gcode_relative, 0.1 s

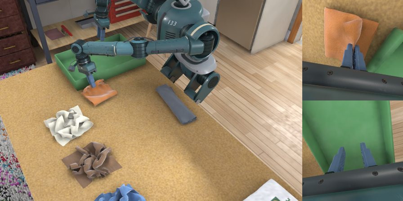R 393 -240 163, 17 -1 -99, -1 -100 1, 36. L 551 -10 48, -7 33 -94, 21 -92 -34, 4. Base. Camera 868 1104 999, -37 -62 -69, -86 51 1

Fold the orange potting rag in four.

T2 G91 G1 X0.0 Y0.0 Z0.0 A0.2 B-0.1 C0.1 S4.9
